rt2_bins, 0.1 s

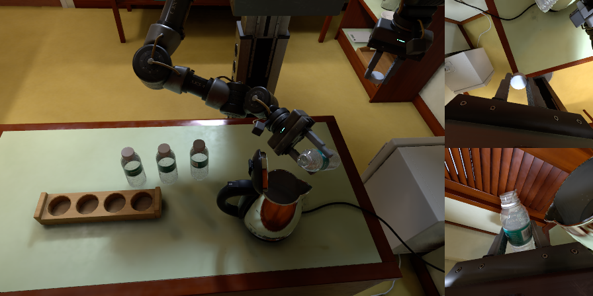R 655 -41 1035, 88 48 -5, 23 -50 -84, 45. L 488 124 1140, 0 0 -100, -53 -85 0, 31. Camera 998 -328 1568, -59 11 -80, 10 99 5

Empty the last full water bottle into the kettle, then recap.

0 127 129 127 142 134 128 161 128 128 128 128 128 128 255
